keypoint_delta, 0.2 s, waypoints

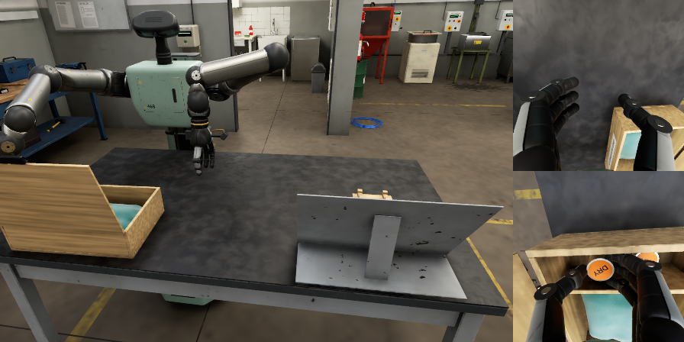R -727 581 861, 0 100 -6, 12 6 99, 36, tips 0 -25 145, 23 19 145, 0 29 147, -23 18 145. L -208 525 1048, -2 99 -13, -15 -13 -98, 61, tips 0 40 145, 23 -37 146, 0 -39 146, -23 -37 146. Base. Camera 666, -1 46 89, 100 3 0

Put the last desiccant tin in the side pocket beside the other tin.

R500506500503500514499499484t500510497i500499500m500485496r500500500 L500500500499499496501500505t500500500i500499500m500500500r500500500 B500500500
